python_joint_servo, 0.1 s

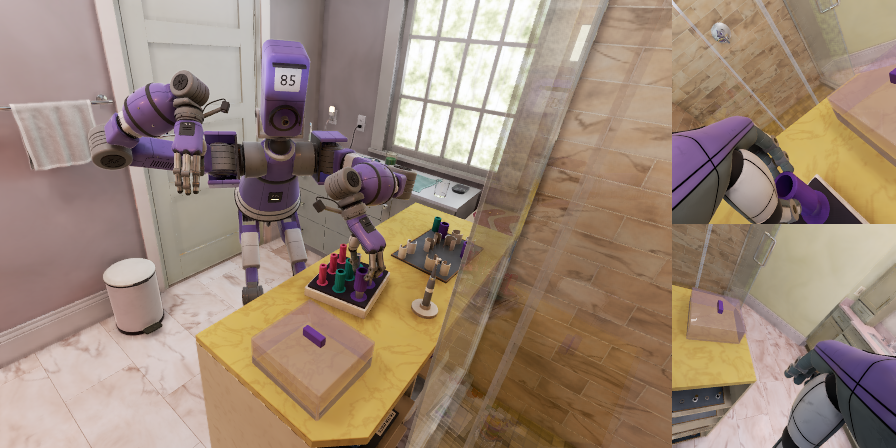R joints 157 67 -65 125 95 -110 63, 419 -251 289, 0 0 -100, 99 -14 0, 96, tips 15 -12 123, 21 106 124, 4 106 125, -13 107 122. L joints 130 31 -78 95 54 -101 85, 635 123 117, 1 0 -100, -88 -48 0, 26, tips 15 -27 124, 24 -69 125, 6 -68 125, -10 -43 56. Torso joints 220. Base. Camera 1283 -199 621, -83 31 -47, 30 95 8
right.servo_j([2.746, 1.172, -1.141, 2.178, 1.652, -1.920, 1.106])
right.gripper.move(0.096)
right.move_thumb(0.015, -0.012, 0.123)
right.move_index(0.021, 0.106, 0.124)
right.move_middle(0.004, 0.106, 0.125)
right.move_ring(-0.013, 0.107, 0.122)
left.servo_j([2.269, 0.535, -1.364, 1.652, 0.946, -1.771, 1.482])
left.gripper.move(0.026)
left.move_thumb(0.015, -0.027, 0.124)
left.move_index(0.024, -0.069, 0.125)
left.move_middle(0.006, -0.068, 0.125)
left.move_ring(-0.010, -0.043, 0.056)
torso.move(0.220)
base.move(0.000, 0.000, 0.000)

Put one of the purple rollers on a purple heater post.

left.servo_j([2.237, 0.541, -1.377, 1.664, 0.922, -1.750, 1.499])
left.gripper.move(0.011)
left.move_thumb(0.015, -0.032, 0.123)
left.move_index(0.023, -0.066, 0.125)
left.move_middle(0.006, -0.066, 0.124)
